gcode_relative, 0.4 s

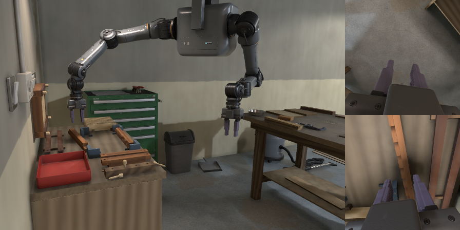R 453 -572 124, 0 0 -100, 89 -46 0, 42. L 228 261 126, 11 3 -99, -4 -100 -4, 35. Base. Camera 1421 643 458, -84 -50 -20, -52 86 2

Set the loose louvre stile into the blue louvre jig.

M100 (base) 0.0 -0.7 0.7
